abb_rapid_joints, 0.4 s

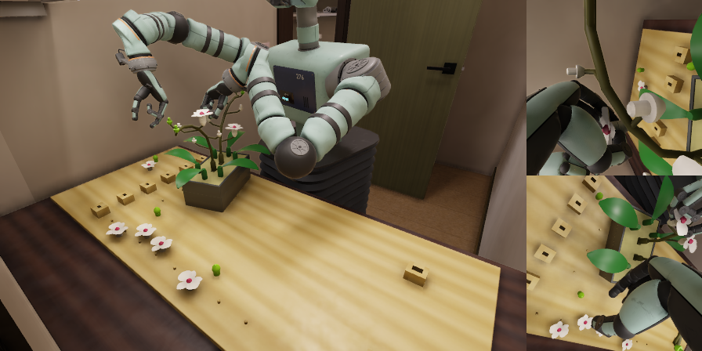R joints 118 46 -90 78 149 -89 -98, 576 -48 246, 62 19 -76, -78 19 -59, 17, tips 13 19 105, 12 61 105, 6 36 62. L joints 72 25 -41 132 81 -120 40, 413 -37 218, 61 6 -79, -14 99 -3, 4, tips 14 -27 90, 15 -48 92, 5 -38 53. Torso joints 208. Base. Camera 759 692 474, -52 -70 -49, -80 61 -3
T_ROB_R: MoveAbsJ [117.8,45.6,-89.8,77.8,148.5,-89.2,-98.2], vmax, fine, tool0;
T_ROB_R: g_MoveTo 17.4;
T_ROB_R: Set_thumb [13.1,18.6,104.6];
T_ROB_R: Set_index [12.4,61.0,105.0];
T_ROB_R: Set_middle [5.7,36.1,62.1];
T_ROB_L: MoveAbsJ [72.0,24.6,-40.6,132.1,81.1,-119.5,39.6], vmax, fine, tool0;
T_ROB_L: g_MoveTo 3.7;
T_ROB_L: Set_thumb [14.2,-26.5,90.0];
T_ROB_L: Set_index [15.2,-48.0,92.3];
T_ROB_L: Set_middle [5.3,-37.7,52.8];
Set_torso [208.0];
Set_base [0.0,0.0,0.0];

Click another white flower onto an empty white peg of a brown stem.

T_ROB_R: MoveAbsJ [117.8,45.6,-89.8,77.7,148.5,-89.2,-98.3], vmax, fine, tool0;
T_ROB_R: g_MoveTo 17.7;
T_ROB_R: Set_thumb [13.3,18.5,104.6];
T_ROB_R: Set_index [12.4,60.9,105.0];
T_ROB_R: Set_middle [5.7,36.1,62.3];
T_ROB_L: MoveAbsJ [71.4,24.6,-40.5,131.8,80.4,-118.9,38.6], vmax, fine, tool0;
T_ROB_L: g_MoveTo 1.4;
T_ROB_L: Set_thumb [14.6,-25.5,90.0];
T_ROB_L: Set_index [14.6,-48.1,92.3];
T_ROB_L: Set_middle [5.3,-37.7,53.4];
